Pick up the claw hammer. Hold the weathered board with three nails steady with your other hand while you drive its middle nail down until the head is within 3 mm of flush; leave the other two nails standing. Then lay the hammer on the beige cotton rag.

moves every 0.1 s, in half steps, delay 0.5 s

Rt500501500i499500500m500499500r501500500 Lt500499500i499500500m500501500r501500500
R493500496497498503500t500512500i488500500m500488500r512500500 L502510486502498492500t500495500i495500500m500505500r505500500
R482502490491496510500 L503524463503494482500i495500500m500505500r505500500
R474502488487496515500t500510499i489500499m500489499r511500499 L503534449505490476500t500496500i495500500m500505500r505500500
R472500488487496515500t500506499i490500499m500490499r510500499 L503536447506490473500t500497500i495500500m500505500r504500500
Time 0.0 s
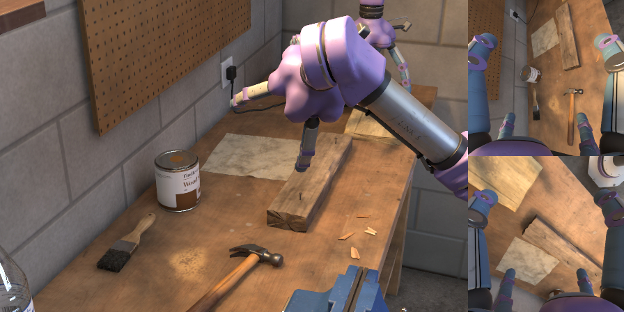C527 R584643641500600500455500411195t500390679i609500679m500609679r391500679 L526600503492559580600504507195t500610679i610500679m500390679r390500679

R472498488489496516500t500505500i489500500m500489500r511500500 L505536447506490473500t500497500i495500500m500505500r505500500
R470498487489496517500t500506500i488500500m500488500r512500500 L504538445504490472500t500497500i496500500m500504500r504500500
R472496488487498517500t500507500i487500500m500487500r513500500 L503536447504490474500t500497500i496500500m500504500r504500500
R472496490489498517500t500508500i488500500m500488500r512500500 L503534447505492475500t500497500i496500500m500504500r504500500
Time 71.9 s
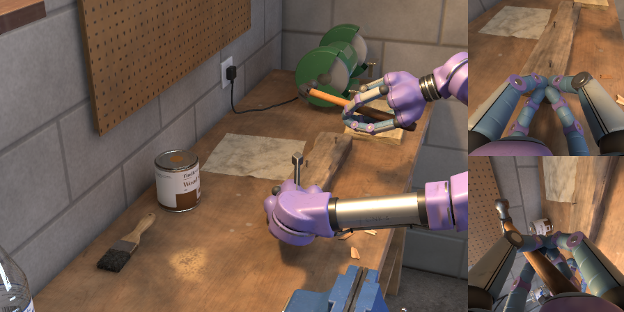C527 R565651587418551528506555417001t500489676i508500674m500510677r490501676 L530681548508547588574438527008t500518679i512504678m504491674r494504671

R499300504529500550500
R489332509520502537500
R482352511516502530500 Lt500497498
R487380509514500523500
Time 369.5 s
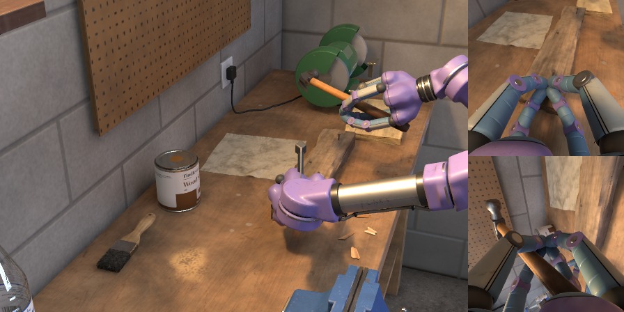C527 R565651594417546532499556417000t500490676i510499676m500509676r490501675 L532680558506546589573437528008t500518677i512503678m502490674r491504674

R458232523536500554500 L508516500
R477368514517500526500m499470477
R514576494494502492500t500519487i471500478r529498479 L508518500
R537724482476502462500t500520486i470501477m499469476r529499478 L508518500
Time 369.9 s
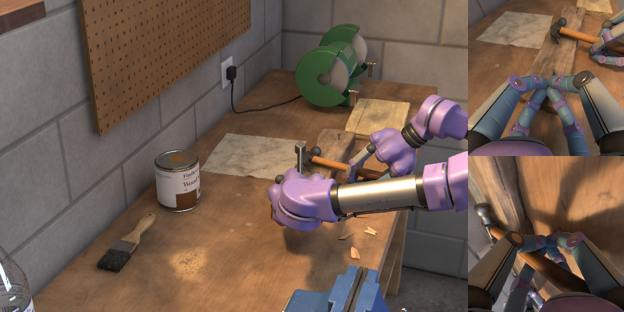C527 R570686591433571521511539409000t500490676i510500676m501509676r490501675 L532680558506546588573437528007t500518677i512503678m502491673r491505674

R537766480462500439500
R529730486460500438500
R507548498491500487500
R484350512529500544500 L508518500
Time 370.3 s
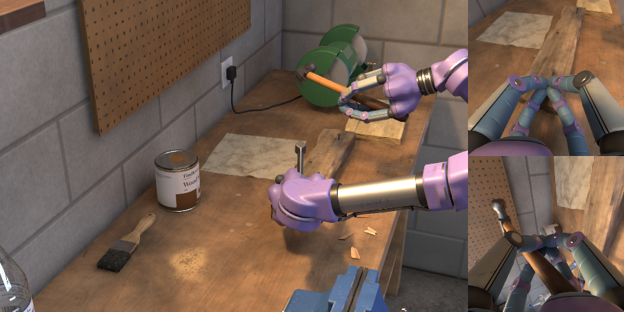C527 R563639595414539533496558419000t500490676i509499676m500509676r490501676 L532680558506546589573437528008t500518677i512503678m502490674r491504675

R468250518540500562500 Lt500499499
R458230523537500557500 L508516500
R472334517521500533500
R506538500498500499500 L508518500
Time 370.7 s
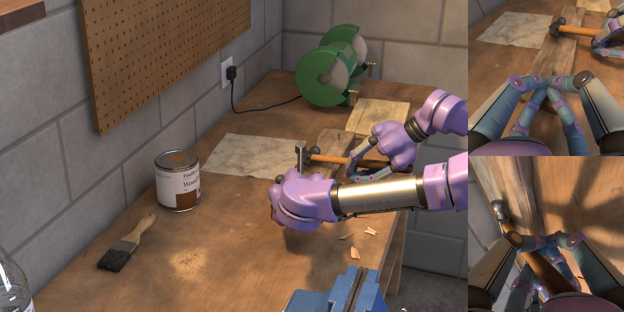C527 R571689591436574520513536408000t500490676i510500676m501509676r490501675 L532680558506546589573437528008t500518677i512503678m502490674r491504674

R531704486479500467500
R539766480463500443500
R535754481457500433500t500519487i471500478
R522598488483500472500 Lm496495502
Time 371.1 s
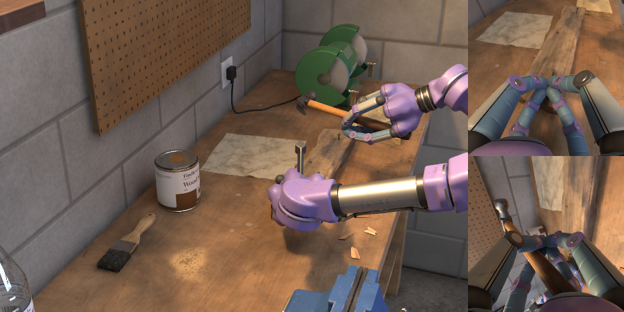C527 R564646594416544532498557418000t500490676i509500676m501509677r490502676 L532680558506546589573437528008t500518677i512503678m502490674r491504675

R510404495517500526500m499470477
R503304497536500554500r528500479
R499352502529500544500r529498479
R499440504
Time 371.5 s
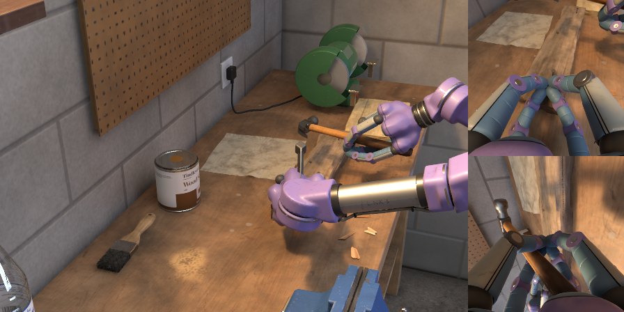C527 R569675592426563525508545411000t500490676i509500676m500509676r490501675 L532680558506546589573437528008t500518677i512503678m502490674r491504674

hold
R498498501503502505500
hold
Rr528498479 Lt500498500
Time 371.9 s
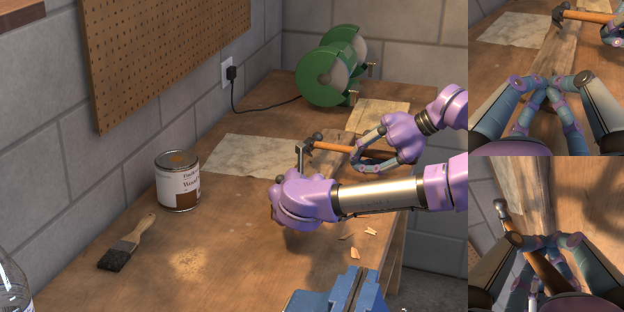C527 R571669590423558527506548412000t500490676i510500676m501509677r490502676 L532680558506546589573437528009t500518677i511503678m502490673r492504674

hold
Lr494491502
Ri472500479 Lt500498499
Rr528497479
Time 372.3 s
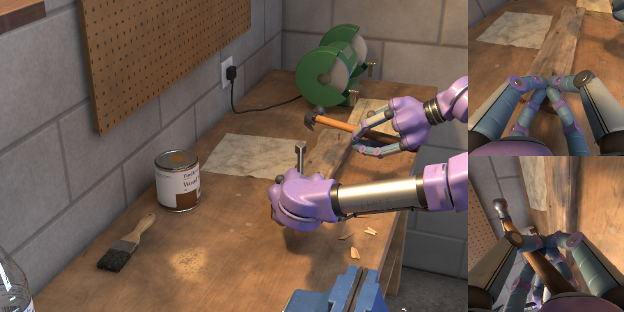C527 R571662591419551530501553415000t500490676i510500676m501509677r490502676 L532680558506546589573437528009t500518677i511503678m502490673r492504674

hold
hold
hold
hold
Lr494491503
hold
Lt500499499
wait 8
Rr529496479
hold
hold
hold
hold
hold
hold
hold
Rt500518488
hold
Rm499471478
hold
Rr528496479
hold
hold
hold
R485442510509500513500
R467386519516500524500
R460360524519500527500
R467390519517500522500
R497524503502500501500
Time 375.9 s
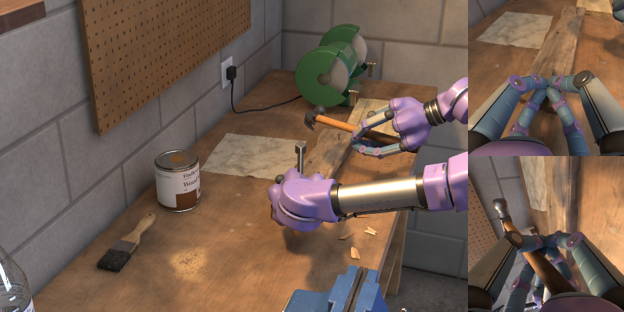C527 R571662591419551530501553415000t500490676i510499676m501509676r490501676 L532680558506546589573437528008t500518677i511503678m502490673r492504674

R529674488485500475500 Lm497496503
R541752481469500451500r528499480
R537756480459500436500
R530694484464500446500r527499480 Lm497496502
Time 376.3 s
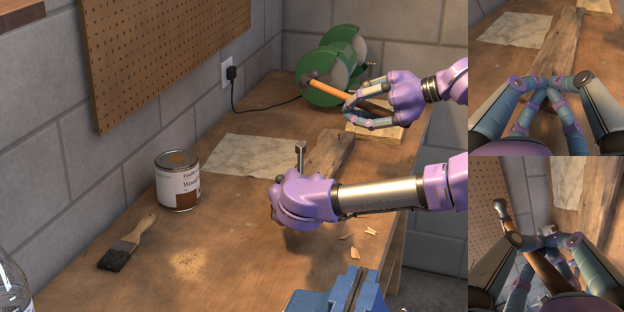C527 R565639594414537534494560420000t500490676i510499676m500509676r490501676 L532680558506546589573437528008t500518677i511503678m502490673r492504674

R517512491497500495500
R505348497529500544500
R498312499536500554500
R496380505523500536500
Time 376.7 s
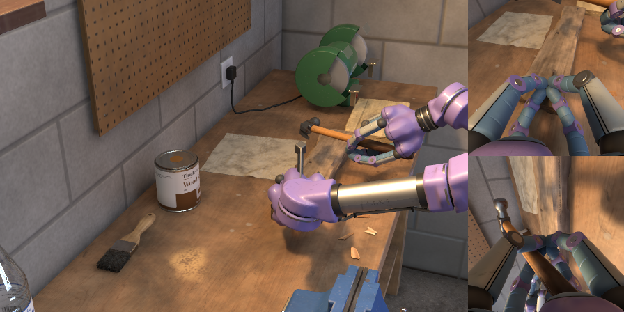C527 R570676591426561527507547412000t500490676i510499676m500509676r490501676 L532680558506546589573437528008t500518677i511503678m502490674r492504674

R499464504
R499496504i473501480
hold
Rm499471479
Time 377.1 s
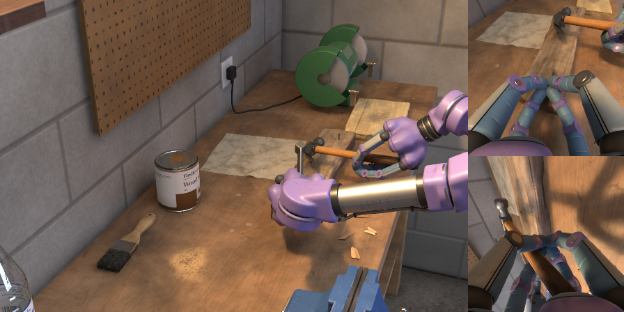C527 R573672589424558528505549413000t500490676i509499676m501509677r490502676 L532680558506546589573437528008t500518677i511503678m502490673r492504674

hold
hold
Rm499471478r527497481
hold
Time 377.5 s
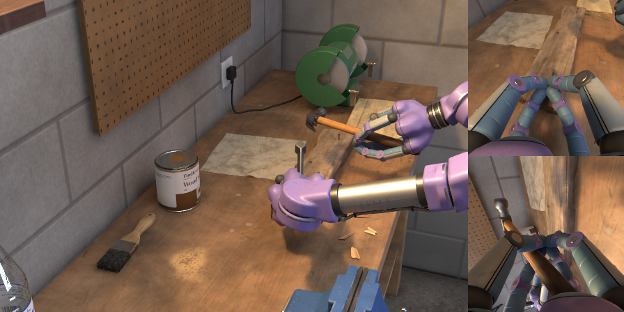C527 R573663590419550531501554416000t500490676i509499676m501509677r490502676 L532680558506546589573437528008t500518677i511503678m502490673r492504674

Rt500518488
hold
hold
hold
Rm499472479
hold
hold
Ri474500481
hold
Li498499499m496495502
hold
hold
hold
hold
hold
hold
Rr527496481
Lt500498500
Lm497496503
Rt500517489 Li497498499
Lt500498499r495492503
hold
hold
hold
Rr526496481
Lr494491502
hold
hold
hold
Li497499498r494491503
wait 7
Lt500499499
hold
Rr526495481
Lm496495502
hold
hold
Li498499499
hold
hold
Lt500498499
hold
hold
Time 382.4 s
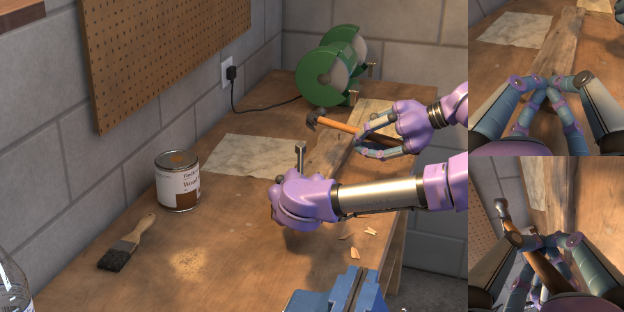C527 R573663590419550531501554416000t500490677i509499676m500510677r490501676 L532680558506546589573437528008t500518677i511503678m502490673r492504674

hold
hold
hold
hold
hold
hold
hold
hold
hold
hold
Lm497496502
hold
hold
hold
Rr526494481 Li497498498
hold
Li497498499
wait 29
Li498499498
hold
Lm496495502
hold
hold
hold
hold
hold
hold
hold
Li497498499m497496503
hold
hold
hold
hold
hold
hold
hold
hold
hold
hold
hold
Rr526493481
hold
hold
hold
hold
hold
Lm496496502
hold
hold
hold
hold
hold
hold
hold
hold
hold
hold
hold
Li498499499
hold
hold
hold
hold
hold
hold
hold
Rm499473480
hold
hold
hold
hold
hold
hold
hold
hold
hold
hold
Li497498499
hold
hold
hold
Lm497496502
hold
hold
hold
hold
hold
hold
Rr527492480
hold
hold
hold
hold
hold
hold
hold
hold
hold
hold
hold
hold
hold
hold
hold
hold
hold
hold
hold
hold
hold
hold
hold
hold
hold
hold
hold
hold
Lt500499499
hold
hold
hold
hold
hold
hold
hold
hold
hold
Lt500498500
hold
hold
Lt500498499
hold
hold
hold
Rt499518488m499474481
hold
hold
Li498499498
hold
hold
R484442512513498512500
R470386523523496521500
R463360527526494524500t499518488
R472390523522494519500t499518488
R511516505505496497500t499518488
R553656489486498471500t499518488 Lt500499499
R555730485472500448500i474501481m500473480r526500482
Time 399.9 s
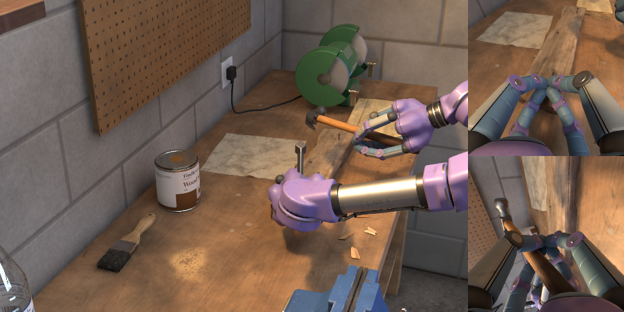C527 R572659591418547532500556417000t500490677i509499676m500509677r490501676 L532680558506546589573437528008t500518677i511503677m502490673r492504674

R529740492465500435500 Lr494491503
R512710495466500438500
R509548497492500485500 L508518500
R510376495520498537500
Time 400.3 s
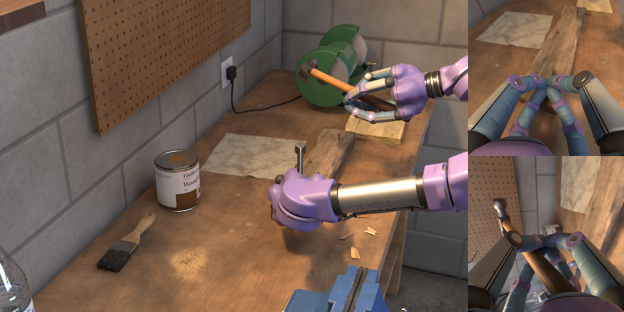C527 R568642594413536533499565424000t500489677i509499676m500509676r490500676 L532680558506546589573437528008t500518677i512503677m502490673r492504674

R507312496531498557500
R502370501524500540500
R501454502509502517500t500517488 L508518500i497498499
hold
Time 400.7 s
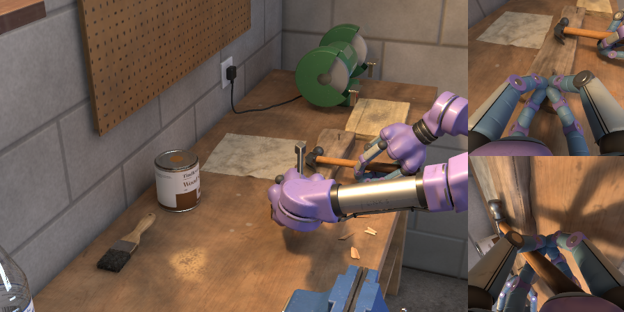C527 R576691592437575520522542412000t500490677i510499676m501509677r490501676 L532680558506546589573437528009t500519677i511503677m502490673r492504674

Ri475501482
Ri474501481r526498481
Rt500518488m499471479r527498481
Ri473501480r527498480
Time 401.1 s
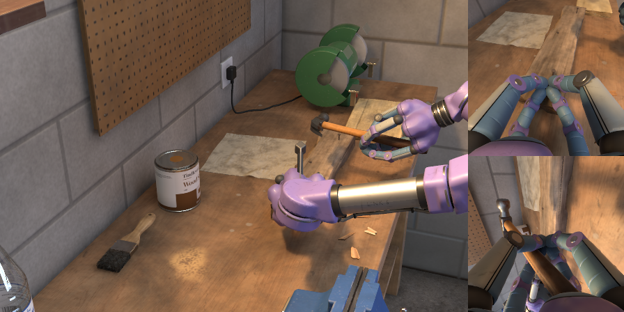C527 R577663591420552529509558419000t500490677i509499676m500510677r489502676 L532680558506546589573437528009t500519677i511503677m502490673r492504674

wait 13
Rm499471478
hold
hold
hold
hold
hold
hold
hold
hold
hold
hold
Rt500517489
hold
hold
hold
Ri474501481r527497481
hold
hold
hold
hold
hold
hold
hold
hold
hold
hold
Rr526497481
Lt500498500
hold
Lt500498499m496495503
hold
hold
Lt500498499
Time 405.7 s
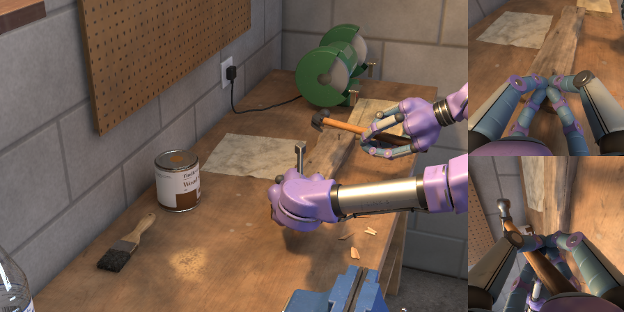C527 R577663591419551529508559419000t500490677i509499676m500510677r490502676 L532680558506546589573437528008t500518678i511503678m502490673r492504674

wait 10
R457408512505500526500
R413318524509502548500
R432378519504502537500t500516489
R496566499490502499500
R539706487477500466500t500518488m500473480r526499481
R550758479465500442500m500472479r527499481
R546750478458500431500
R517586491485500475500
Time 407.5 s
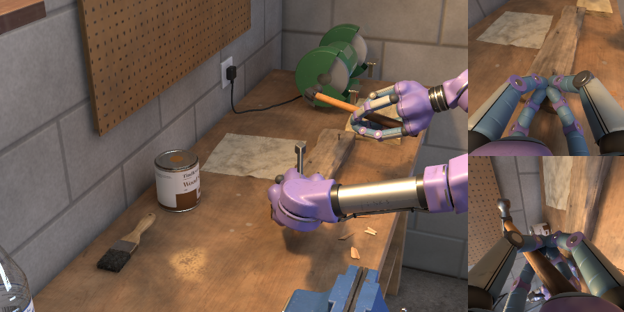C527 R568644594412537531498561421000t500490677i509500676m500510677r490502676 L532680558506546588573437528008t500518677i511503678m502490673r492505674

R480374513523500536500r526499481
R456260522540500564500m499472480 Li498499499
R445228525538500563500
R459298519525500543500m499473480r526497482
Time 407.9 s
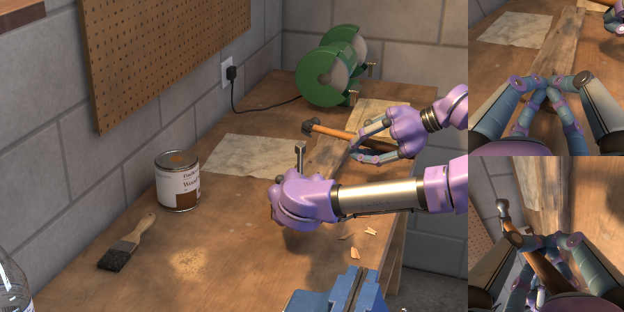C527 R572676591422558524508547412000t500490676i509499676m501510677r490501676 L532680558506546589573437528009t500518677i511503678m502490673r492505674

R499490502505500506500t500517489i475500482
R537674486483500472500
R552758478466502444500r525499482
R549764477456500429500m499473481 L510518501
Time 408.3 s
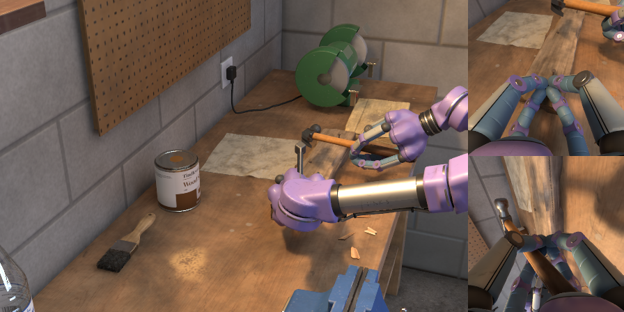C527 R570665592418550527504552414000t500490677i509500676m501510677r490502676 L532680558506546589573437528009t500518677i511503678m502490673r492504674

R522630488478500462500 Lm497496502
R486416511515500525500r525498483
R461274520538500563500t500516489m499474481r524499483
R445232523540500564500i476500483 L508518500i497498499
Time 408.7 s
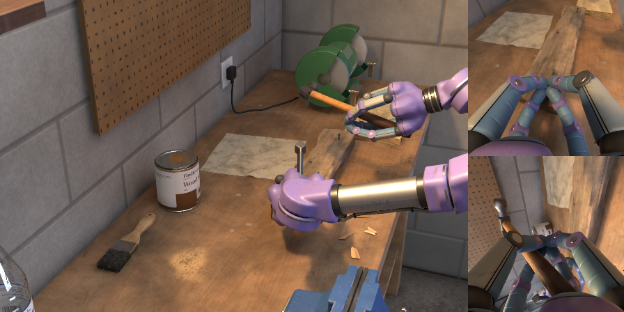C527 R569658593415545528501555416000t500490677i509500676m501510677r490501676 L532680558506546589573437528009t500518677i511503678m502490673r492504674

R452272521529500548500m499474481r524497483
R489452507509500513500t500516490m499474482
R532646491488500478500t500516489m499474481r525497483
R550750479469502449500t500517489r524499483
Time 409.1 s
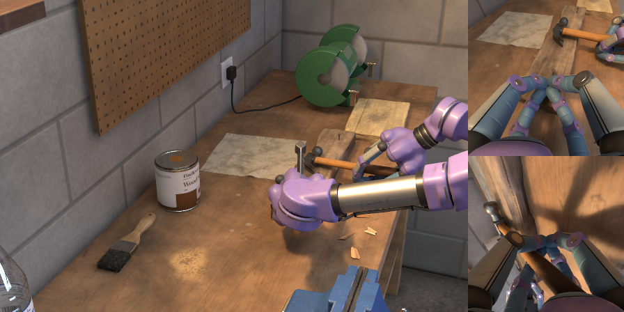C527 R574682591426564522511543410001t500490677i509500676m501510677r490503676 L532680558506546589573437528009t500518677i511503678m502490673r492504674

R549768475458502431500
R530668484471500452500i475501483m499474481
R494458505507498512500
R465296521535498558500
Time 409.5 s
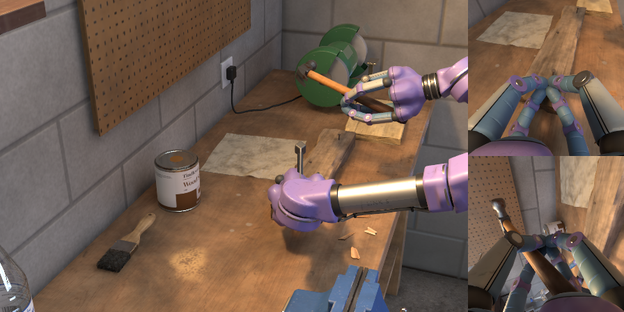C527 R565642594411535530496559419001t500490677i509499676m501510677r490501676 L532680558506546589573437528009t500518677i511503678m502490673r492504674

R450238523540500564500i476500483m499474482
R448246522532502553500t500516490m499474482r524497484
R481410509513502520500
R527614493492500485500i477500484r523497484
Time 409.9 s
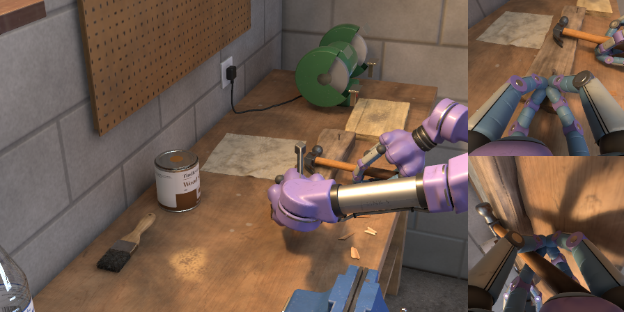C527 R575691590432571518514537408000t500490677i510499676m501510677r490501676 L532680558506546589573437528009t500518677i511503678m502490673r492504674

R551738482472500454500m499475483
R550768477459500434500t500515490m499476483r522499485
R535702479465500442500i478501485m499476484r521499486
R500504500500500500500m499477484
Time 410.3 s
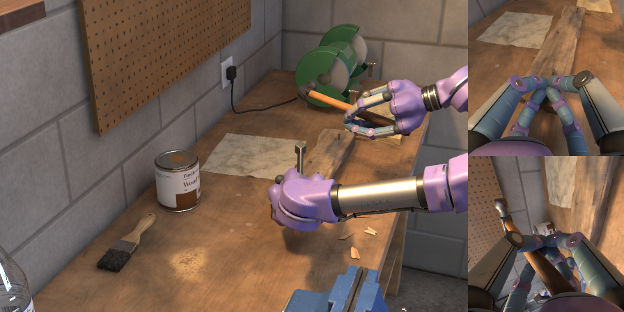C527 R565643594411535530496559419001t500490677i510500676m501510677r490502676 L532680558506546589573437528009t500518677i511503678m502490673r492504674

R468320518532500553500t500514491
R453242524539500566500
R445232523535500558500r522497486
R473370513517502528500 L508520500
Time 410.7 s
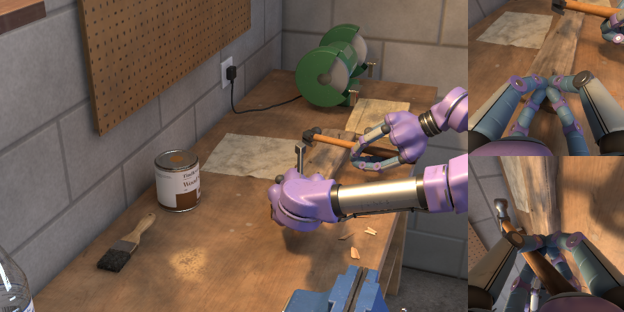C527 R573681591426564522511543410001t500490677i510499676m501510677r490501676 L532680558506546589573437528009t500518677i511503678m502490673r492504674

R518578495495502490500
R547722483475500459500r521499486
R550766477462500437500i479500486
R540732478461500434500
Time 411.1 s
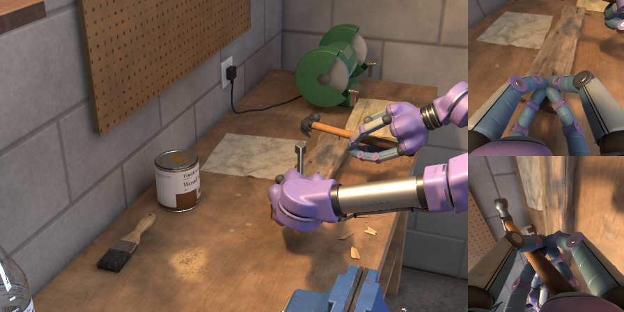C527 R570666592418551526504551414001t500490677i510500676m501510677r489503676 L532680558506546589573437528009t500518677i511503678m502490673r492504674

R507548496492500485500 L510518501
R474346517528500546500
R454252522539498566500m499477485
R445230523536500561500r521496486 L508518500
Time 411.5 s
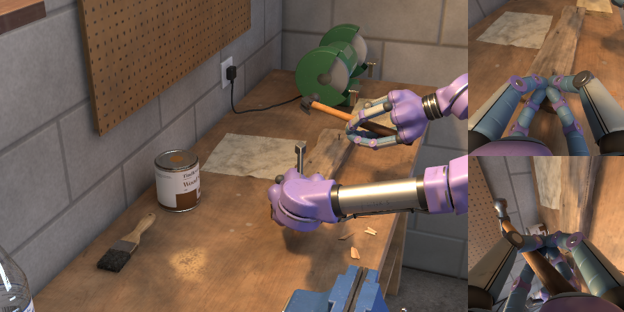C527 R568656593415544529500555417001t500490677i510500676m501510677r490502676 L532680558506546589573437528009t500518677i511503678m502490673r492504674

R466334517521502535500 L508518500
R509534498499502498500
R542700485479500465500r521498486
R550764477463500441500t500514491m499478485
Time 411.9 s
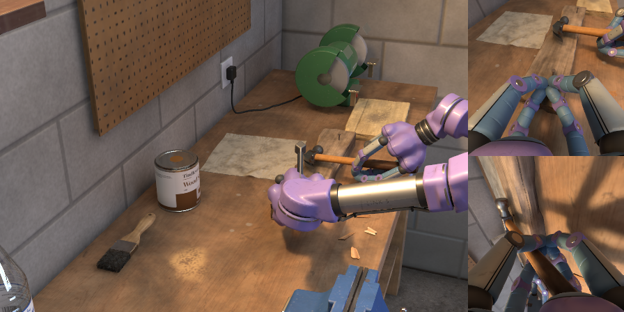C527 R572677591423560524508546412002t500489677i510500676m501511677r490503676 L532680558506546588573437528009t500518677i511503678m502490673r492504674

R547754476458500431500
R528600483482500470500
R507406496517500528500i480500487r520499487
R498314501535498556500i479501486m499478485r520500486
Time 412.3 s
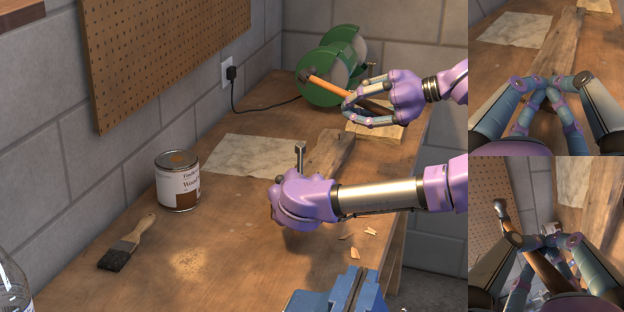C527 R565641594411535530496559419001t500489677i509499676m501510677r490502676 L532680558506546589573437528009t500518677i511503678m502490673r492504674

R495360503527500543500m499477484r521497486
R499444504
hold
R499498502503500505500 Lr494491503
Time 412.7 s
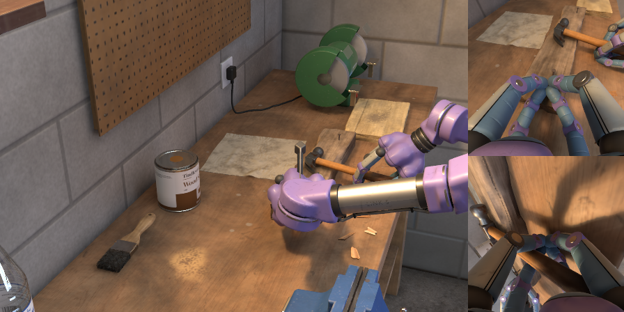C527 R576691589432571518514536408001t500489677i509499676m501510677r490500676 L532680558506546589573437528009t500518677i511503678m502490673r492504674

hold
hold
hold
hold
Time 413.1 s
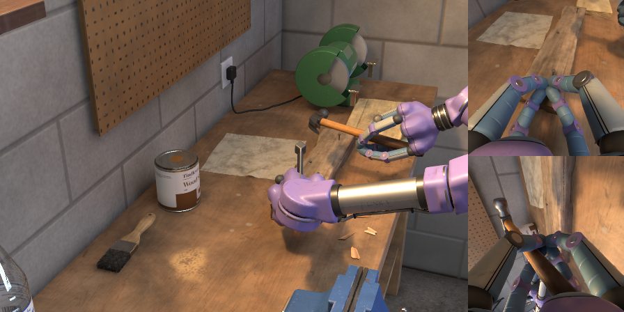C527 R575664590417548527503553415002t500489677i509499676m501510677r490502676 L532680558506546589573437528009t500518677i511503678m502490673r492504674

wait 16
Rm499476484r521496486
hold
hold
hold
hold
hold
hold
hold
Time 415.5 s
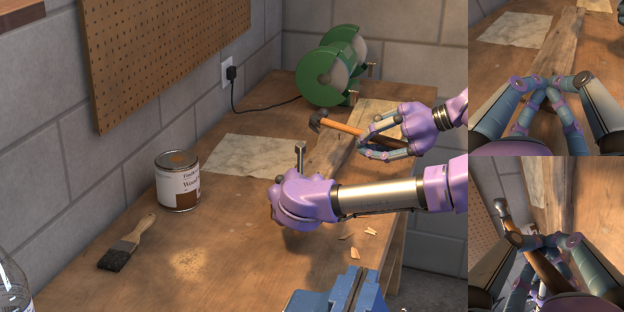C527 R575664590416547528502553415002t500489677i509499676m501510677r489502676 L532680558506546589573437528009t500518677i511503678m502490673r492504674

hold
hold
hold
hold
hold
hold
hold
hold
hold
Rr521495486
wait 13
Lr494492503
hold
hold
hold
hold
Rt500514492m499476483r521494486
hold
hold
hold
R476440510509500513500i480501487m499477484
R453380519514500523500t500513492r520494487
R441352522517500526500i481501487m498477485
R453382519515500521500m498478485
R491514503502500501500i481501488r519494488
R531660488486500477500
R550742479471500452500
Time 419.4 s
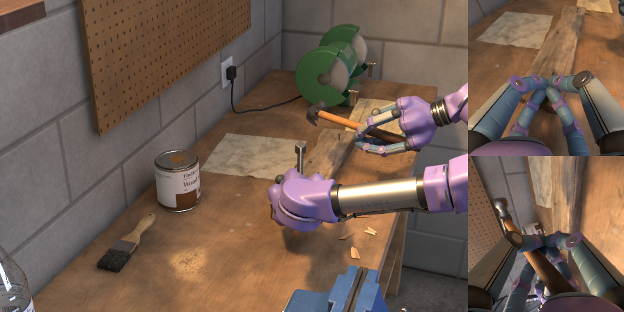C527 R571655591414542529500556417002t500489678i509499676m501510677r489502676 L532680558506546589573437528009t500518677i511503678m502490673r492504674

R546756478461500434500
R534694483467500442500
R502502501501500498500
R472328517531500551500i482501488m500480487r518500488
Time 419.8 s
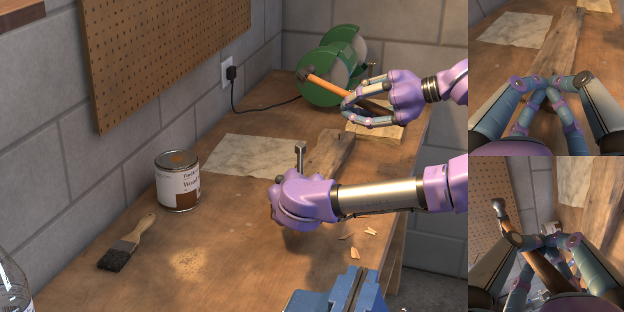C527 R566647593412538530498559419002t500489678i509499676m500510677r489501677 L532680558506546589573437528009t500518677i511503678m502490673r492504674

R456250522539500566500
R447234524535500558500
R470352516
R513558498497500495500
